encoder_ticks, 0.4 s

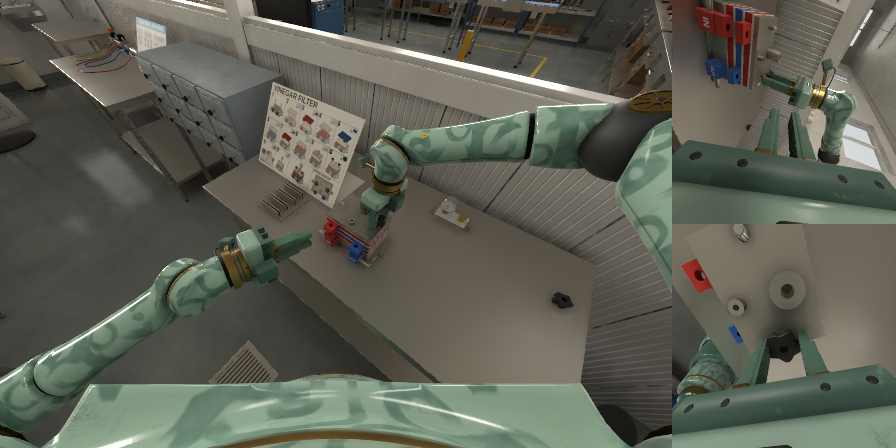R joints 98 22 -115 88 -107 79 -3, 488 -111 132, 0 0 -100, 70 -72 0, 36. L joints 6 46 -36 135 -147 25 -93, 374 63 212, 56 -81 -18, 18 -9 98, 13. Torso joints 412. Base. Head 0 52. Camera 117 -1 592, 61 0 -79, 0 -100 0
3167,2302,735,3048,832,2942,2016,36,2118,2575,1633,3579,378,2337,995,13,412,0,0,2048,2047,2641

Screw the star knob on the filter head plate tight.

3133,2315,787,3048,779,2988,2624,27,2118,2575,1633,3578,379,2336,995,13,412,0,0,2048,2048,2641
